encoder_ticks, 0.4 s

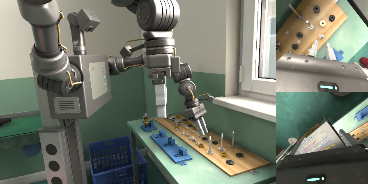R joints -25 138 26 103 -71 39 132, 460 -451 335, 0 0 -100, 0 100 0, 110. L joints 99 -4 -115 75 -52 -1 -41, 620 -55 97, 31 -21 -93, -55 -84 0, 25. Torso joints 677. Base. Camera 481 -899 455, -17 97 -19, 98 16 -7
1769,3616,2342,3223,1246,2493,3546,110,3179,2006,740,2906,1453,2038,1579,25,677,0,0,2048

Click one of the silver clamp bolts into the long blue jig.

1767,3616,2342,3220,1246,2494,3545,110,3147,1984,721,2853,1473,2036,1554,25,677,0,0,2048
